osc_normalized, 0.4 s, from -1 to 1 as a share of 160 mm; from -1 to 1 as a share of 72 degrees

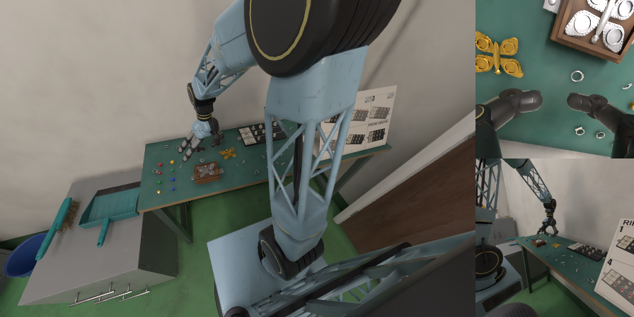R 568 125 61, 0 6 -100, -20 98 6, 30, tips 0 -27 158, 30 124 157, 0 26 160, -30 125 157. Camera 12 177 624, 60 -22 -77, -35 -94 0

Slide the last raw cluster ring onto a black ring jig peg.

[-0.088, 0.234, -0.036, 0.001, 0.007, -0.022, 0.61, 0.000, 0.000, 0.000, 0.000, 0.000, 0.000, 0.000, 0.000, 0.000, 0.000, 0.000, 0.000]
